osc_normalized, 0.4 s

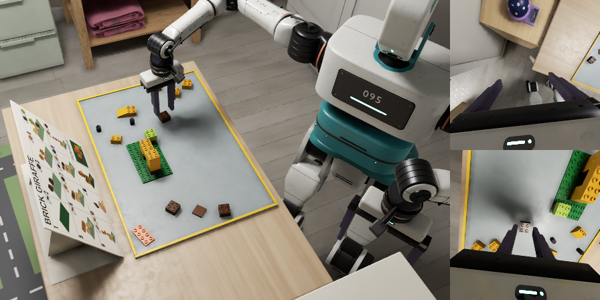R 269 -586 58, 0 0 -100, 94 -34 0, 42. L 474 180 285, 0 0 -100, 0 -100 0, 128. Base. Camera 1082 162 1193, -54 -33 -77, -58 81 6

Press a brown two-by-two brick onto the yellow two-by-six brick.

[-0.008, -0.006, -0.004, 0.000, 0.000, 0.000, 0.35, 0.000, 0.000, 0.000, 0.000, 0.000, 0.000, -1.00, 0.000, 0.000, 0.000]
